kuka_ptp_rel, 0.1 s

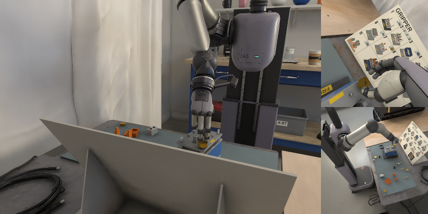R joints 125 11 24 100 58 18 -79, 557 -48 893, 1 0 -100, 97 24 1, 29, tips 13 19 104, 20 60 106, 5 60 105, -8 34 55. Torso joints 776. Base. Camera 1099 101 1146, -85 -43 -31, -45 89 0

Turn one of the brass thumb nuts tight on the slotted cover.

PTP_REL {A1 -0.66, A2 -0.84, A3 -2.51, A4 -3.66, A5 -4.68, A6 -10.50, A7 -3.64}
